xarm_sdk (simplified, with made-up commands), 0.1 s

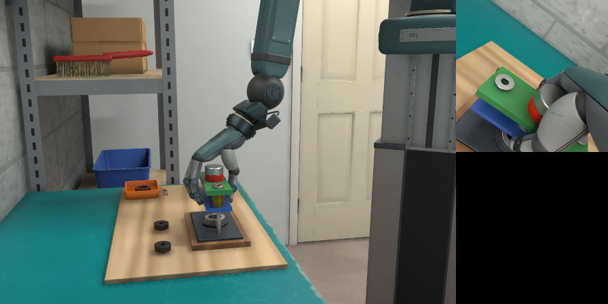R 500 -333 81, 14 9 -99, 62 -78 1, 41, tips 15 18 125, 24 74 126, 6 74 125. Base. Camera 1235 104 350, -86 -47 -21, -48 88 -1
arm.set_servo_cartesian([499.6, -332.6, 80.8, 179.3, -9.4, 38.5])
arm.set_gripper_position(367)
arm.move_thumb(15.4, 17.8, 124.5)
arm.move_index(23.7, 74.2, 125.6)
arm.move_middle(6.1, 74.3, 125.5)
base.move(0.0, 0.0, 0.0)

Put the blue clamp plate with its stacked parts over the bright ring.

arm.set_servo_cartesian([498.4, -333.3, 76.7, 179.4, -9.4, 38.4])
arm.set_gripper_position(234)
arm.move_thumb(19.5, 56.8, 111.5)
arm.move_index(21.6, 53.1, 119.6)
arm.move_middle(5.5, 54.2, 118.3)
